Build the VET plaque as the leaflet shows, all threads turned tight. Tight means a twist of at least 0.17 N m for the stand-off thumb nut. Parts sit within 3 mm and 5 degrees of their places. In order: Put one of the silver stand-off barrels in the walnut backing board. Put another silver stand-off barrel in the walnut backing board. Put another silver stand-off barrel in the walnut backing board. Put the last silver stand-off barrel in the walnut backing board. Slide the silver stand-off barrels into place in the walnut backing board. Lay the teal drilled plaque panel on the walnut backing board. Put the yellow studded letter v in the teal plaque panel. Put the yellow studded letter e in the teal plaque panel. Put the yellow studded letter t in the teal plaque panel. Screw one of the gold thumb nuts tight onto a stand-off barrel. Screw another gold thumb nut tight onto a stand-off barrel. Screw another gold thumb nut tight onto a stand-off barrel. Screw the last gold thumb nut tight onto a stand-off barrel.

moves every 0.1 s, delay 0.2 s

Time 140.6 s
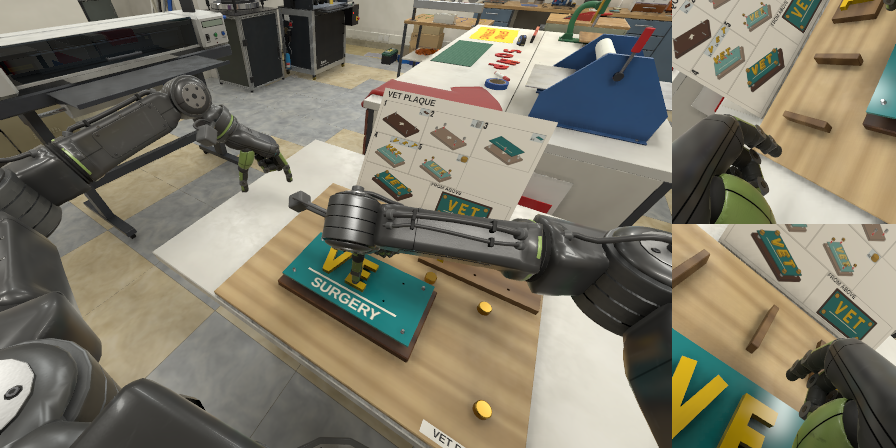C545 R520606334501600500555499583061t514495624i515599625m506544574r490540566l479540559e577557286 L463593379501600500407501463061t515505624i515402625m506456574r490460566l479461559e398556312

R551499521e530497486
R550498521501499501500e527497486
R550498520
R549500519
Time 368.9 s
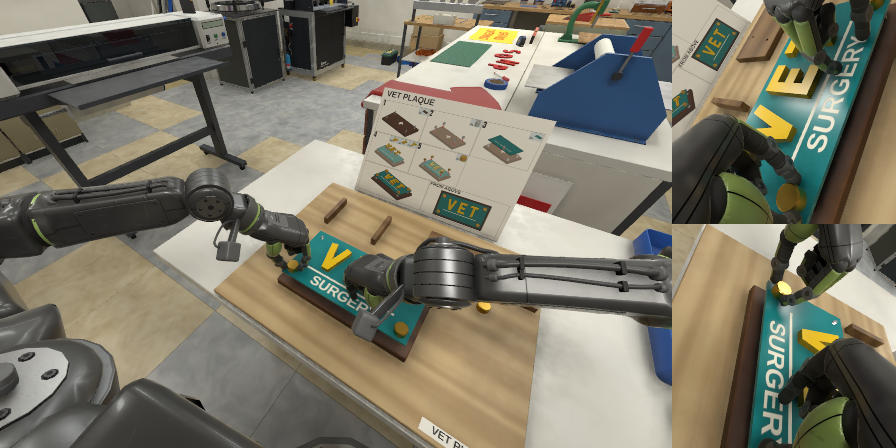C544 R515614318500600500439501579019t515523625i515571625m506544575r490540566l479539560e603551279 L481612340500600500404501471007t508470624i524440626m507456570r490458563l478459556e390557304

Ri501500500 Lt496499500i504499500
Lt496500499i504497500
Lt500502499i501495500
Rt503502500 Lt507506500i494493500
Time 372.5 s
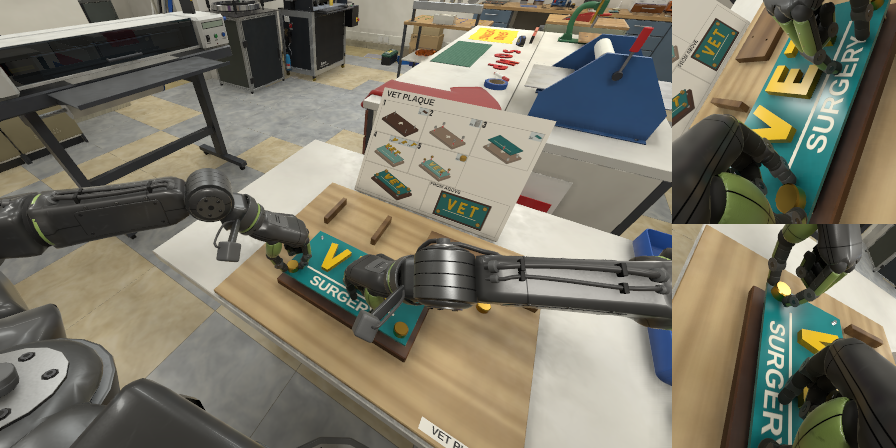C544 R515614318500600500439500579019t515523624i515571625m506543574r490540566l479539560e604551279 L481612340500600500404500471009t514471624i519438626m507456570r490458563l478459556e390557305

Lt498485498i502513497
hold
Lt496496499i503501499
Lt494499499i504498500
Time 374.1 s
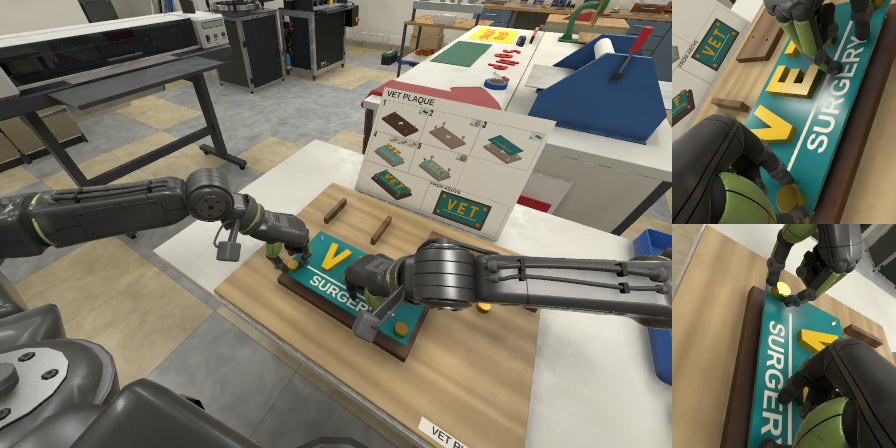C544 R515614318500600500439500579019t515523624i515571625m506544575r490540566l479539560e604551279 L481612340500600500404500471010t517471624i516437626m507456570r490458563l478459556e390557304

Lt496488497i504512496
Lt495487497i504512496
Lt496486498i504513497
Rt503501500 Lt498485498i503513497
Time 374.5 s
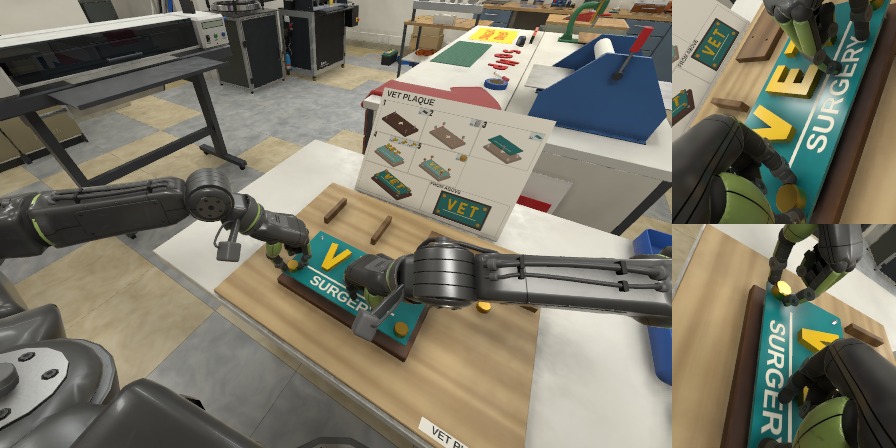C544 R515614318500600499439501579019t515524625i515571625m506544575r490540566l479539560e603551280 L481612340500600500404500471009t513471624i520438626m507456570r490458563l478459556e390557305

Lt499485498
Ri499500500 Lt496496499i503502499
Lt496498499i504499500
Lt495500499i504497500
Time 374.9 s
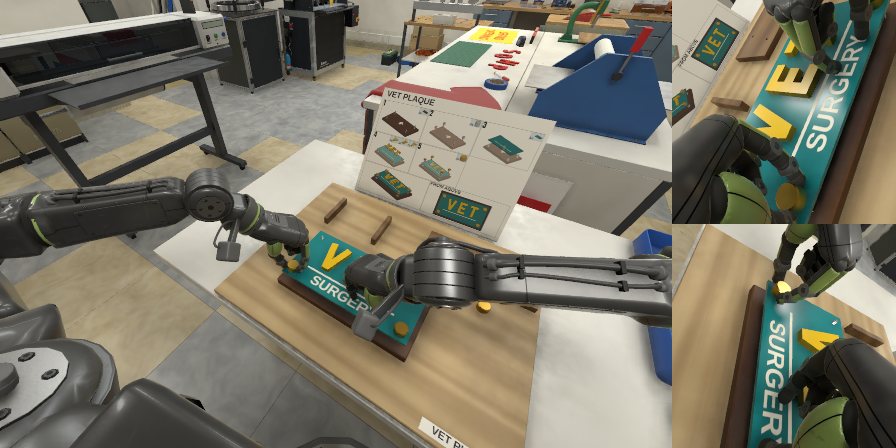C544 R515614318501600499439501580019t515523625i515571625m506544575r490540566l479539560e604551280 L481612340500600500404500471004t505468625i527443626m507456570r490458563l478459556e390557304

Ri500501501 Lt498502499i501496500
Lt505505500i495493500
Lt512507500i488493500
Lt516506500i486495500
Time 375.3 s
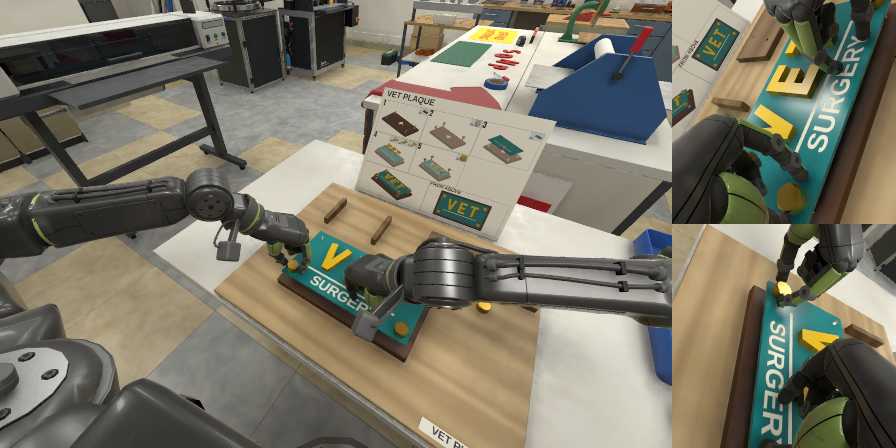C544 R515614318500600500439500579019t515523625i515570625m506544575r490540566l479539560e603551279 L481612340500600500404501471007t501469624i530439625m507456570r490458563l478459556e390557304

Lt512501500i490499500
Rt503502500 Lt506495499i496505499
Lt501489498i500511498
Lt500487498i501513498
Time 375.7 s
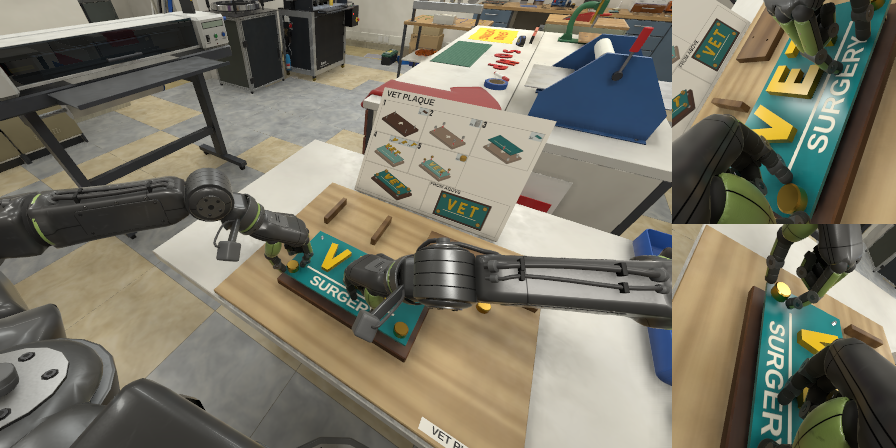C544 R515614318500600500439500579019t515523625i515570626m506544574r490540566l479539560e604551279 L481612340500600500404501471015t517475624i516434626m507456570r490458563l478459556e390557304

Ri500502500 Lt498489498i502512498
Lt497490498
Lt497489497i504511496
Lt496488497i505512496
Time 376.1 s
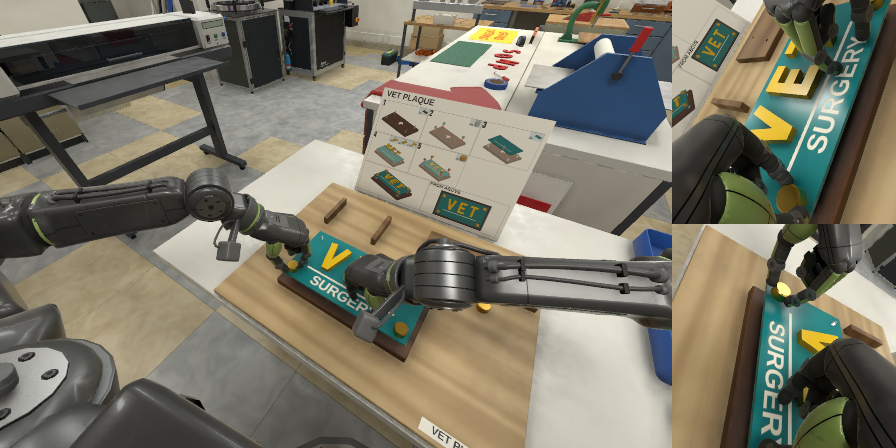C544 R515614318500600500439500579019t515523624i515571625m506544574r490540566l479539560e604551279 L481612340500600500404501471010t517471624i516437626m507456570r490458563l478459556e390557305

Lt495487497i505512496
Lt496486498i504513497
Lt497486498i502513497
Lt499485498i501512497
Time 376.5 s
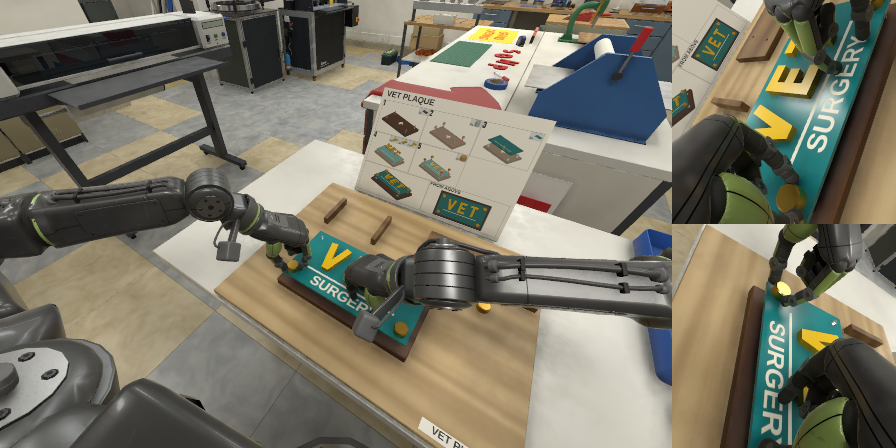C544 R515614318500600500439500579019t515523624i515571625m506544575r490540566l479539560e604551279 L481612340500600500404500471009t511471624i522439626m507456570r490458563l478459556e390557304

Li499511497
Lt496497499i503500500
Lt494500499i504497500
Lt496501499i504496500
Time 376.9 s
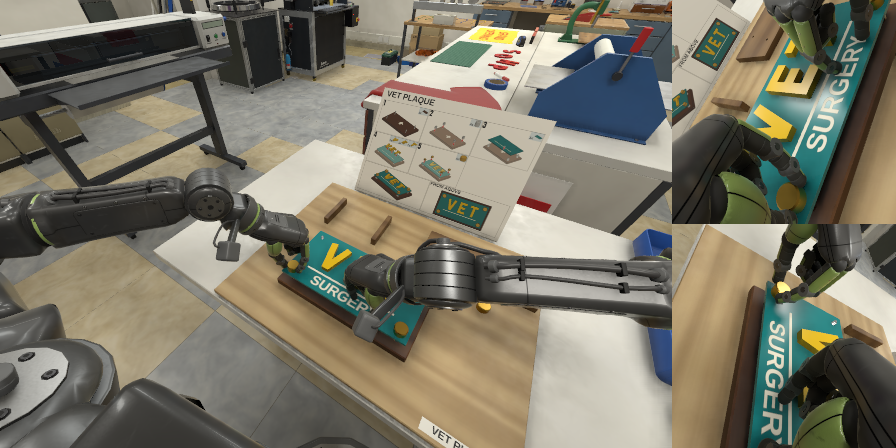C544 R515614318500600500439500580019t515523624i515571625m506544575r490540566l479539560e604551279 L481612340500600500404500471004t505468625i528444626m507456570r490458563l478459556e390557304

Lt501504500i498494500
Lt510506500i491493500
Lt515506500i485494500
Lt514503500i488497500
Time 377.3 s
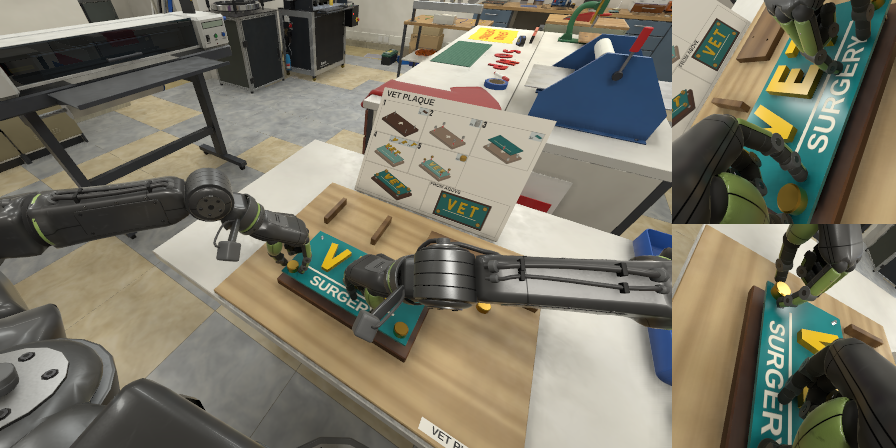C544 R515614318500600500439500579019t515523624i515571625m506544575r490540566l479539560e604551279 L481612340500600500404501471009t502471624i529438626m507456570r490458563l478459556e390557304

Lt508498499i493502499
Lt503491498i499509498
Rt503501501 Lt501487498i501513498
Lt498489498i502512498
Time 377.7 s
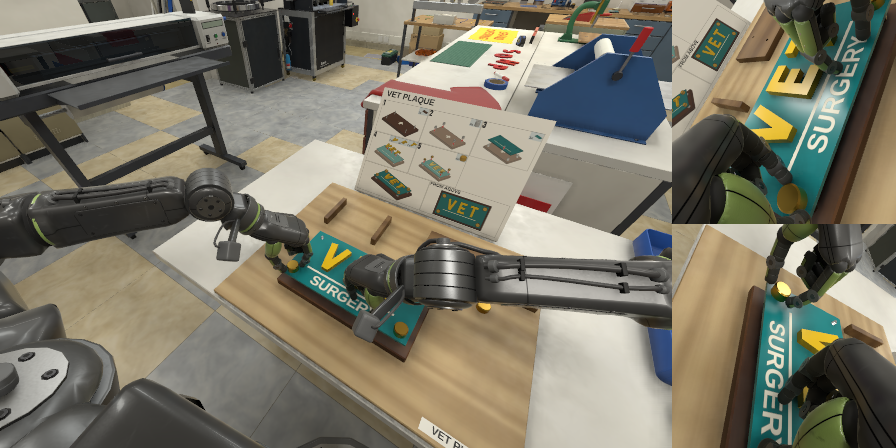C544 R515614318500600500439500579019t515523624i515571625m506544575r490540566l479539560e604551279 L481612340500600500404501471013t517473624i515435625m507456570r490458563l478459556e390557304

hold
Lt497489498i503512497
Lt496489497i504512496
Ri499501501 Lt495488497i505512496
Lt495487497i505513496
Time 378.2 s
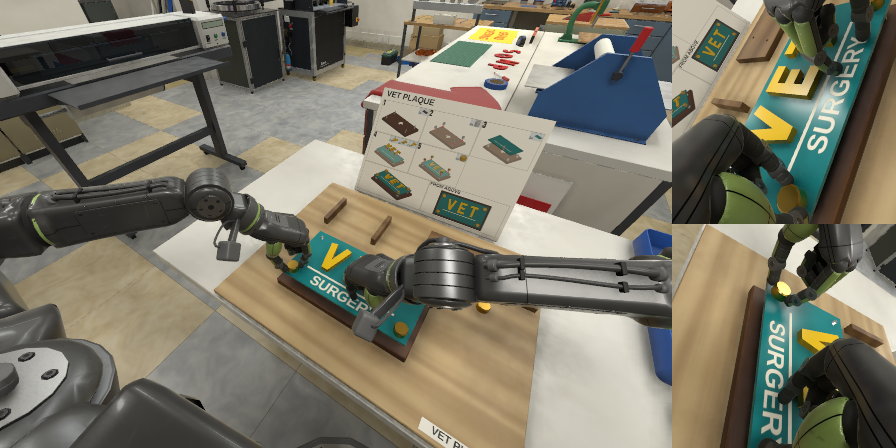C544 R515614318500600500439500579019t515523624i515571625m506544575r490540566l479539560e603551279 L481612340501600500404501471010t516471624i516437626m507456570r490458563l478459556e390557305

Lt496486498
Lt497485498i501513497
Ri500502500 Lt499485498i500512497
Lt496496499i504502500
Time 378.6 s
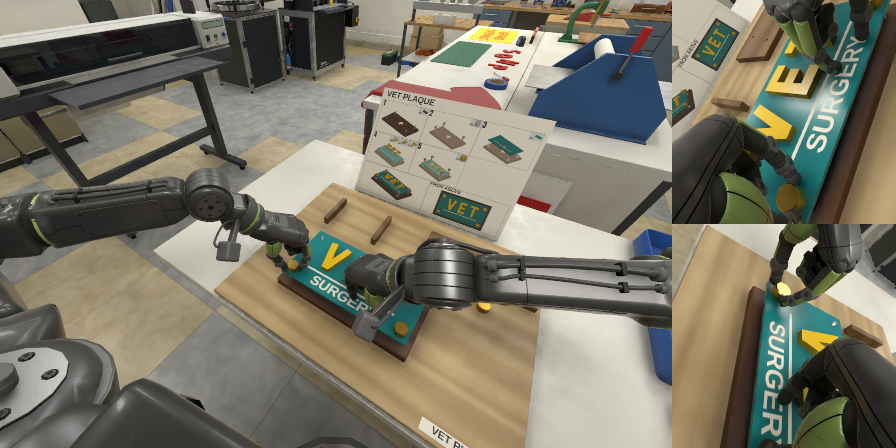C544 R515614318500600500439500579019t515523625i515570626m506544574r490540566l479539560e604551279 L481612340500600500404500471008t509470624i524440625m507456570r490458563l478459556e390557304

Lt495499499i505499500
Lt495500499i504497500
Lt499502500i500495500
Lt507506500i494493500
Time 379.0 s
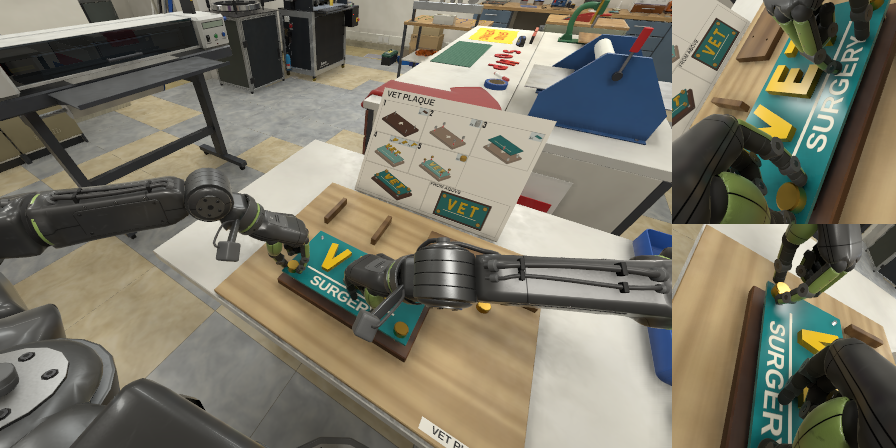C544 R515614318500600500439500579019t515523625i515571626m506544575r490540566l479539560e604551279 L481612340500600500404500471005t503469624i529443626m507456570r490458563l478459556e390557304

Lt513507500i487493500
Lt515505500i486495500
Ri500502500 Lt511500499i491500499
Rt504501500 Lt505494499i497507499
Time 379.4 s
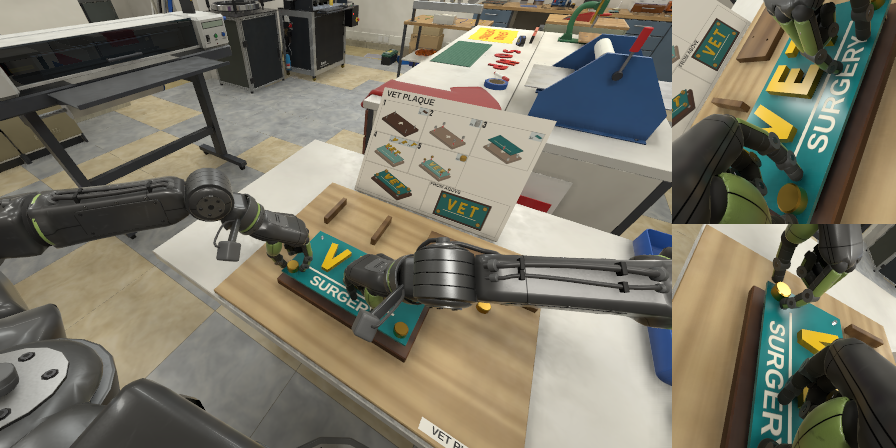C544 R515614318500600500439500579019t515523625i515571626m506544575r490540566l479539560e604551279 L481612340500600500404501471013t508473624i524435626m507456570r490458563l478459556e390557304

Lt502488498i501512498
Lt500488498i501513498
Rt503501500 Lt497490498
Lt496490498i502511497
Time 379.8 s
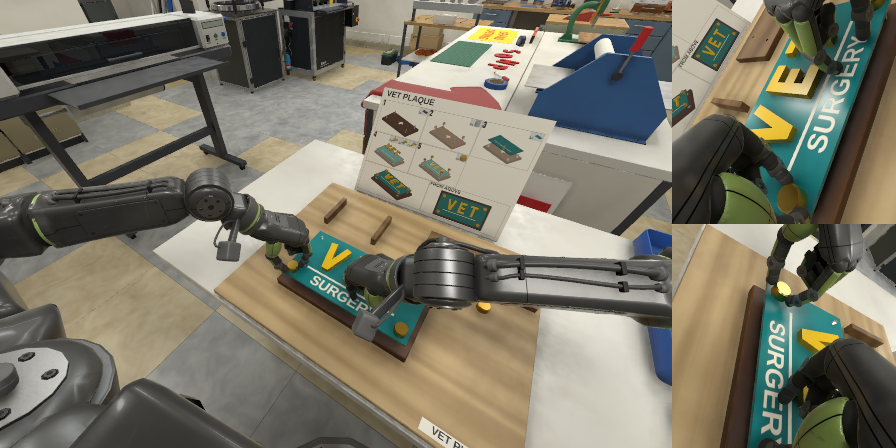C544 R515614318500600500439500579020t515523624i515571625m506544575r490540566l479539560e603551279 L481612340500600500404501471011t518472624i516437625m507456570r490458563l478459556e390557304

Lt496489497i504511496
Lt495488497i505512496
Lt495487497i505512496
Rt503501501 Lt496486498i504513497
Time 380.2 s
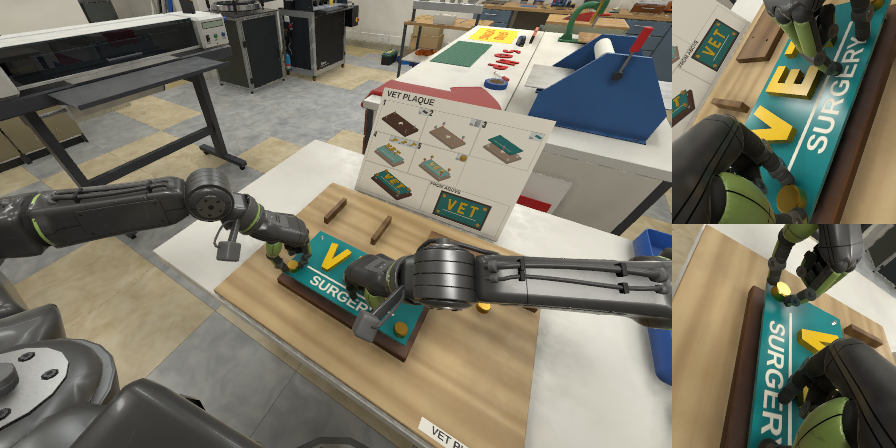C544 R515614318500600500439500579020t515523624i515571625m506544575r490540566l479539560e604551279 L481612340500600500404500471010t515471624i518438626m507456570r490458563l478459556e389557305

Ri499502501 Lt498485498i503513497
Lt499485498i501513497
hold
Lt496498499i503500500
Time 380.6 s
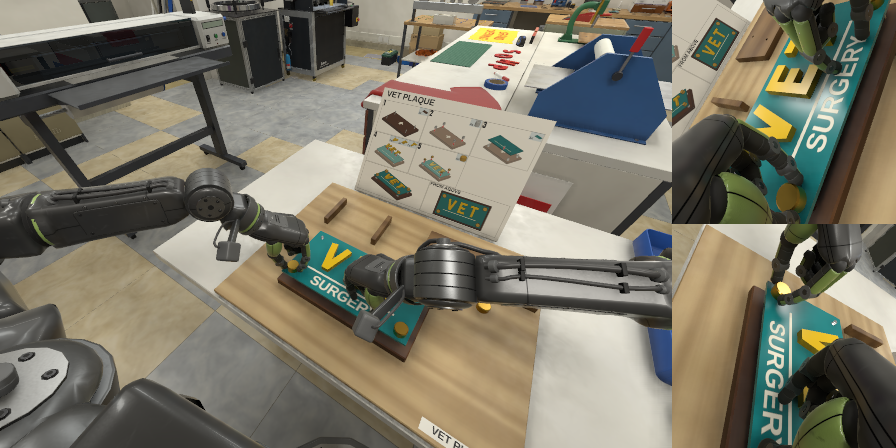C544 R515614318500600500439500579020t515523624i515571625m506544575r490540566l479539560e604551279 L481612340500600500404500471006t507469625i526442626m507456570r490458563l478459556e390557304

Lt495500499i505497500
Lt497502500i503496500
Lt503505500i497493500
Lt511507500i489493500
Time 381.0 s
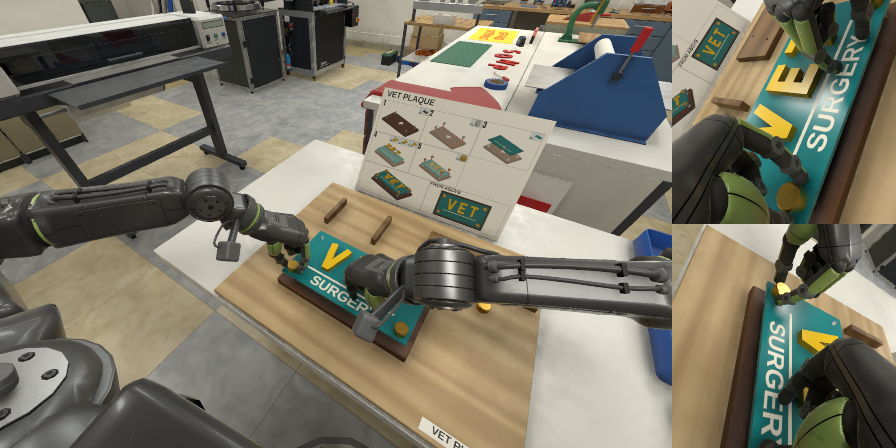C544 R515614318500600500439500579019t515523624i515570625m506544574r490540566l479539560e604551279 L481612340500600501404500471005t501468624i531442626m507456570r490458563l478459556e390557304

Rt504501501 Lt515506500i485494500
Lt513502500i489498500
Ri500503500 L501500500t507496499i495504499
Lt503490498i500510498
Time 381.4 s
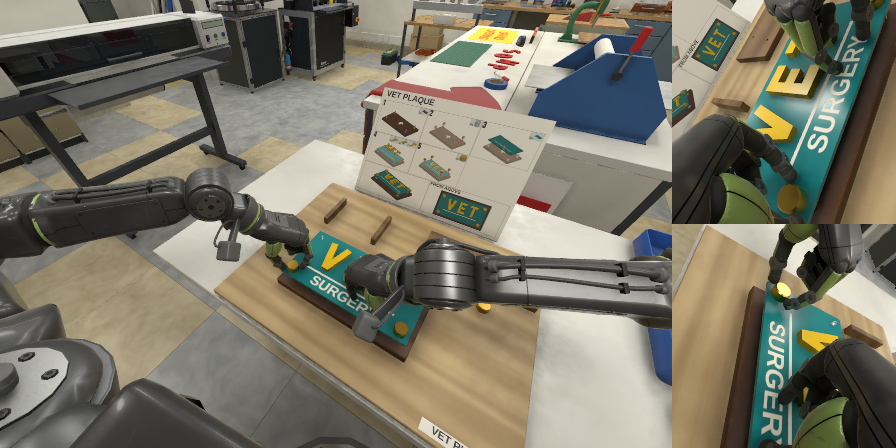C544 R515614318500600500439500579019t515523624i515571626m506544574r490540566l479539560e604551279 L481612340500600500404501471016t514475624i518434626m507456570r490458563l478459556e390557304

Lt500487497i501513497
Lt497489498
hold
Lt496489498i503511497
Lt496489497i504512497
Ri500501500 Lt495488497i505512497
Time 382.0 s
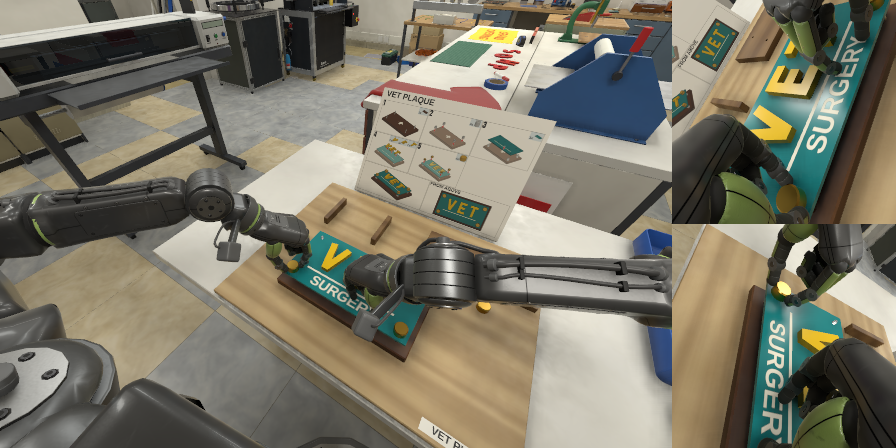C544 R515614318500600499439501579019t515523625i515571625m506544575r490540566l479539560e603551279 L481612340500600500404501471010t516471624i515437626m507456570r490458563l478459556e390557305

Lt496487497i505513497
Lt496486498i504513497
Lt498485498i502513497
Rt503500500i499501501 Lt500485498
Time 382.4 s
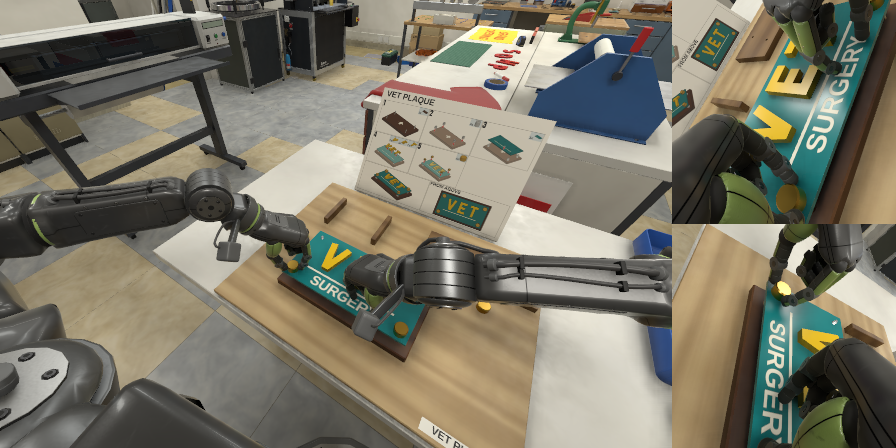C544 R515614318500600499439501579019t515523625i515571625m506544575r490540566l479539560e603551279 L481612340500600500404500471009t511471624i522439626m507456570r490458563l478459556e390557305

Lt496496499i503501499
Lt495499499i505498499
Lt495500499i504497500
Ri500502501 Lt500503499i499495500
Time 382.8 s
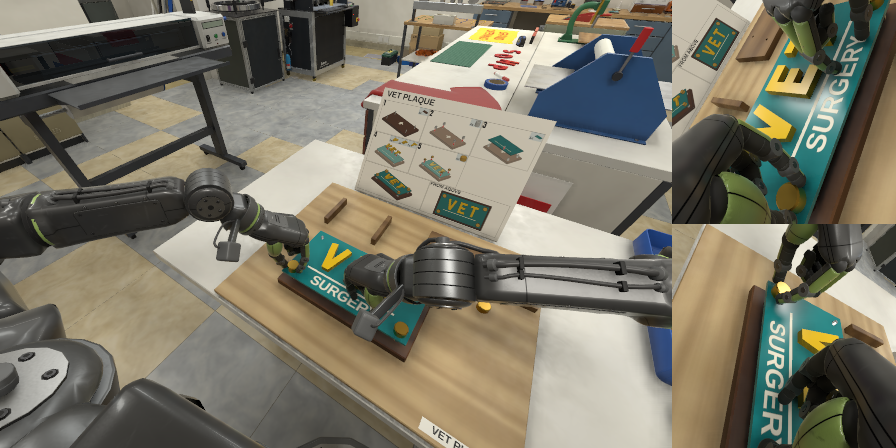C544 R515614318500600500439500579020t515522624i515570625m506544574r490540566l479539560e604551280 L481612340500600500404500471004t504468625i527443626m507456570r490458563l478459556e390557304

Lt508506500i492493500
Lt515507500i487493500
Lt515505500i487495500
Ri500503500 Lt509499500i492501500
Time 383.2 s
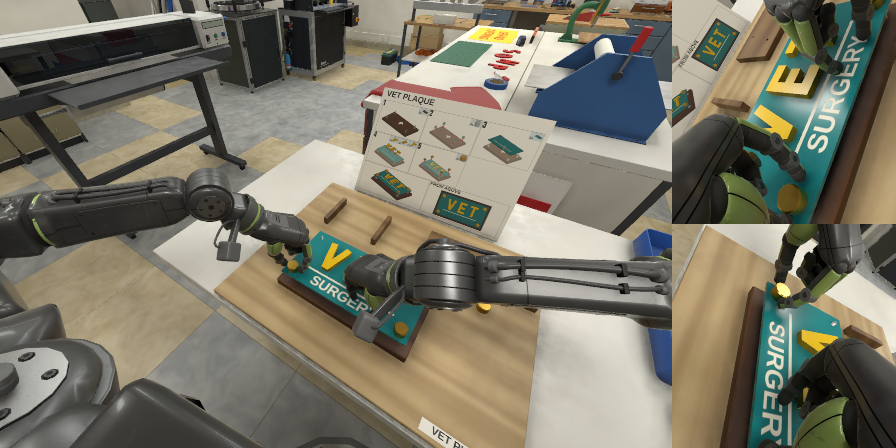C544 R515614318500600500439499579020t515522624i515570626m506544574r490540566l479539560e604551279 L481612340500600500404501471010t503471624i527438625m507456570r490458563l478459556e390557304

Lt504492499i498508499
Lt501487498i501513498
Lt498488498i502512498
Li502511497
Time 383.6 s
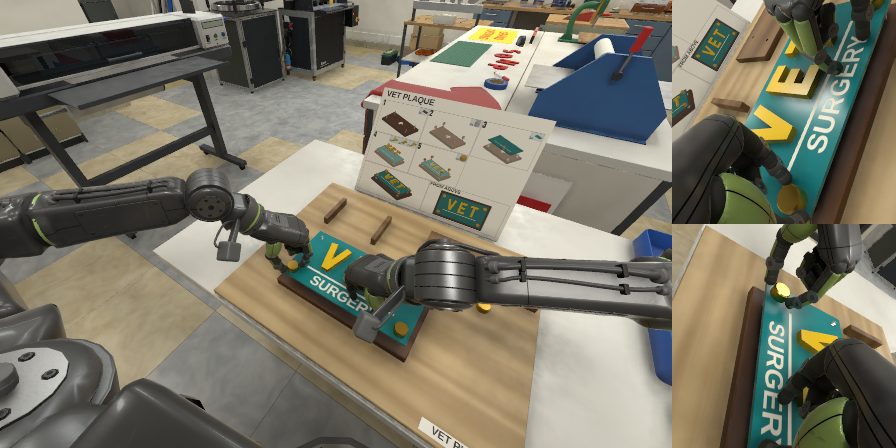C544 R515614318500600500439499579020t515523624i515571625m506544575r490540566l479539560e604551279 L481612340500600500404501471012t517473624i515436625m507456570r490458563l478459556e390557305

Lt497490498
Rt503501501 Lt496489497i503511496
Lt496488497i505512497
Lt495487497i505512497
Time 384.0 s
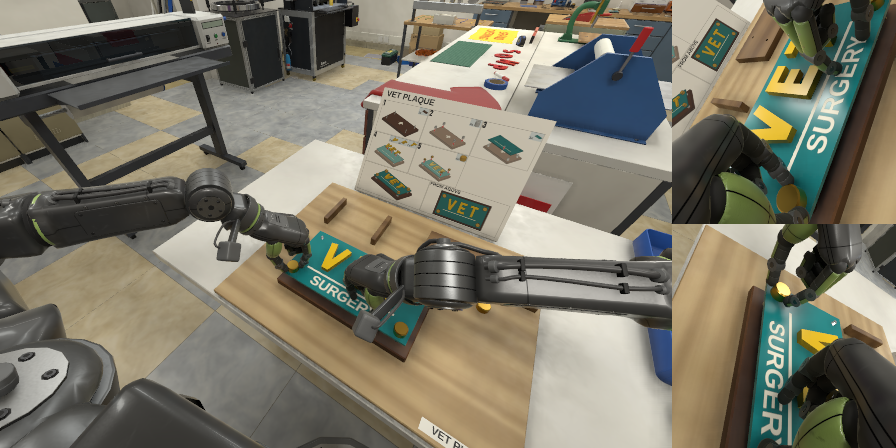C544 R515614318500600500439500579020t515523624i515571625m506544575r490540566l479539560e604551279 L481612340500600500404501471010t516471624i516437626m507456570r490458563l478459556e390557305

Lt496486498i504513497
Lt498485498i502513497
Lt499485498
Lt496495499i503502500
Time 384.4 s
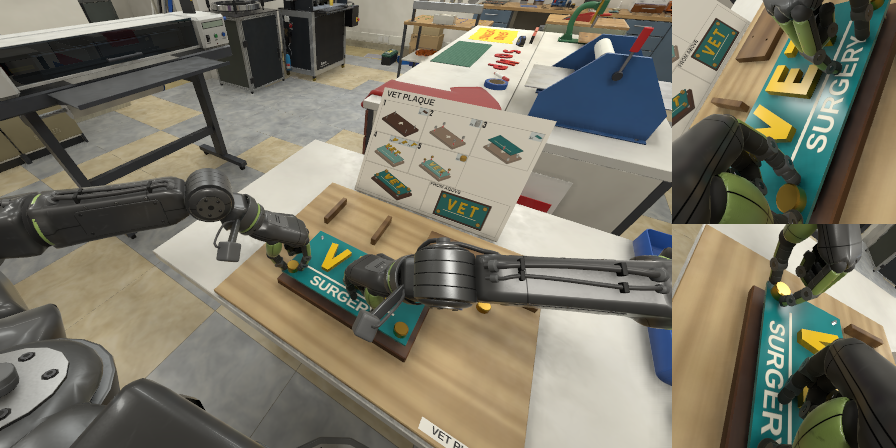C544 R515614318500600500439500579019t515523624i515571625m506544575r490540566l479539560e604551279 L481612340500600500404500471008t509471624i524440626m507456570r490458563l478459556e390557304

Lt496498499i504499500
Ri499502501 Lt495500499i504497499
Lt498501499i501496499
Lt505505500i495493500
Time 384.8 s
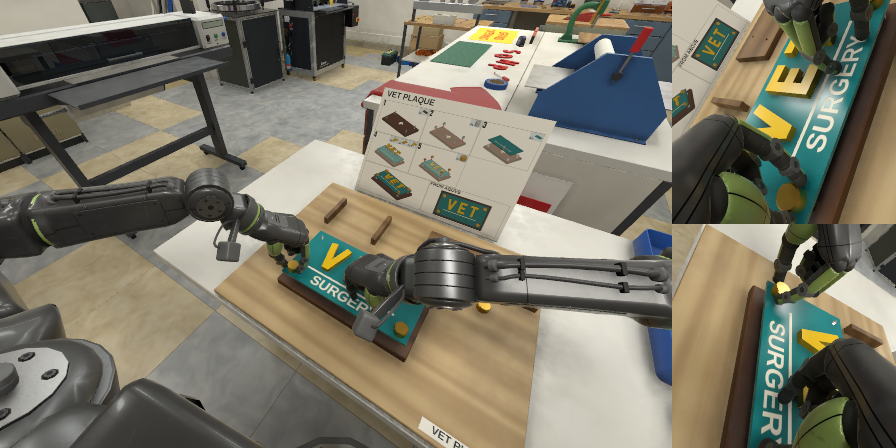C544 R515614318500600500439500580019t515523624i515571625m506544575r490540566l479539560e604551279 L481612340500600500404500471005t503469625i529443626m507456570r490458563l478459556e390557304

Lt513507500i489493500
Lt516506500i486495500
Ri499503500 Lt512501500i490499500
Lt506495499i496505500
